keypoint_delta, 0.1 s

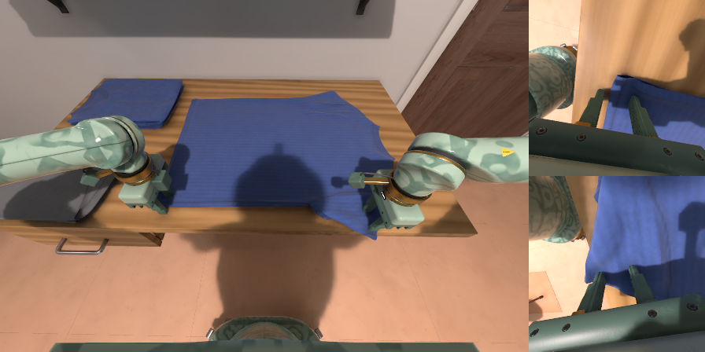R 256 430 186, 0 100 1, 0 -1 100, 38. L -252 431 230, 0 100 0, 0 0 100, 39. Base. Head 0 54. Camera 1205, 0 81 58, 100 0 0

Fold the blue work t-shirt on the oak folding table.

R500503500500500497500500506 L500503501500500503500499494 B500500500 E500499
